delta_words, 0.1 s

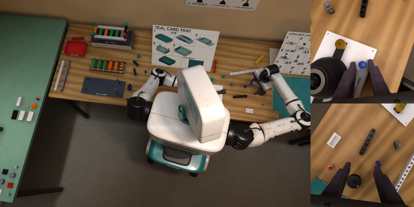R 566 1407 541, 0 100 0, -38 0 93, 55. L 332 1496 490, 34 93 14, 37 1 -93, 28. Base. Camera 1524, -4 95 30, 100 4 0

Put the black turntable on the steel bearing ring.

R right 13 down 10 away 2 cw 2 open 15 L up 15 B500500500
